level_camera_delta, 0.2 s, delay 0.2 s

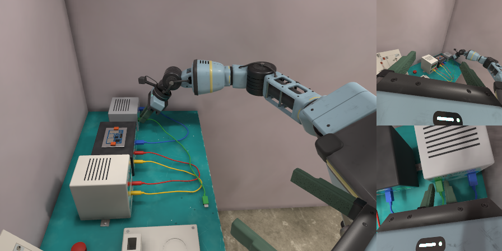R -148 634 870, -55 83 -5, -8 0 100, 24. L 115 262 199, -65 7 75, 75 1 66, 110. Base. Camera 1469, 3 61 79, 100 -5 0

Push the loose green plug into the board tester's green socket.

R503494500500500500507 L500500500 B500500500
